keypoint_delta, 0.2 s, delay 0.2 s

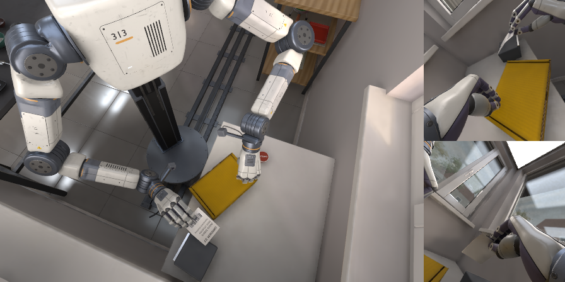R -65 750 57, 72 28 -63, 22 -96 -18, 0, tips 15 41 124, 21 53 126, 4 52 126, -13 49 121, -28 49 109. L 107 791 214, -5 100 -2, 5 2 100, 0, tips 15 -42 124, 21 -52 126, 4 -50 125, -13 -50 122, -28 -53 109. Base. Camera 923, 0 91 41, 100 0 0

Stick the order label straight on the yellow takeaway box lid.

R567494593483510489483511486t502508497i499495498m500497499r500500500l500500500 L528499505513500496505499498t500496499i500503499m500501499r500500500l500500500 B500500500
